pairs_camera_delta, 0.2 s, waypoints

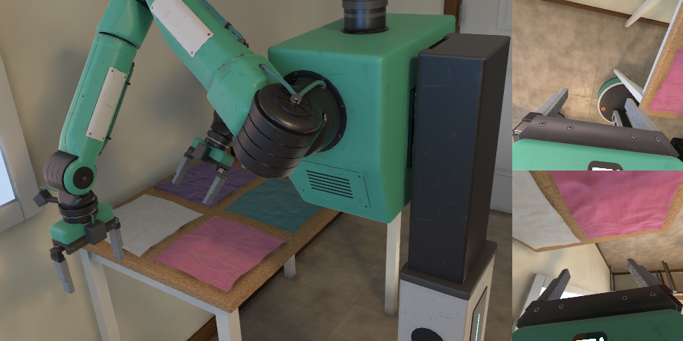R -158 47 1337, -47 88 2, 70 39 -59, 110. L -314 192 1047, 8 90 43, 59 -39 71, 110. Base. Camera 779, -8 -90 -43

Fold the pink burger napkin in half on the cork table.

R: position x=+27 y=+4 z=+18 rotation rx=+6.7 ry=+2.1 rz=-9.0 | L: position x=+0 y=+0 z=+0 rotation rx=+0.1 ry=+0.0 rz=+0.0 | base forward=+0 left=+0 turn_left=+0.0
